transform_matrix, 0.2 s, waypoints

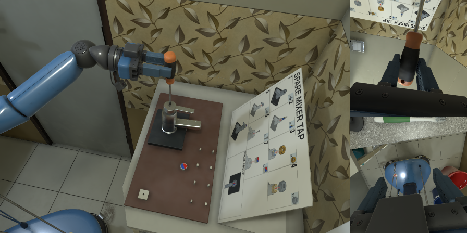R 453 -81 142, 0 0 -100, 0 -100 0, 94. L 494 449 308, 100 3 -6, -3 100 0, 34. Base. Camera 583 -71 786, -7 60 -80, 99 16 3
right matrix: 1.000 0.000 0.000 0.453 0.000 -1.000 0.000 -0.081 0.000 0.000 -1.000 0.142; gripper: 0.094
left matrix: -0.057 -0.034 0.998 0.494 -0.002 0.999 0.034 0.449 -0.998 0.000 -0.057 0.308; gripper: 0.034
base: 0.000 0.000 0.000

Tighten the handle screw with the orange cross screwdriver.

right matrix: 1.000 0.000 0.000 0.454 0.000 -1.000 0.000 -0.081 0.000 0.000 -1.000 0.141
left matrix: -0.057 0.062 0.996 0.495 0.004 0.998 -0.062 0.449 -0.998 0.000 -0.057 0.307; gripper: 0.031
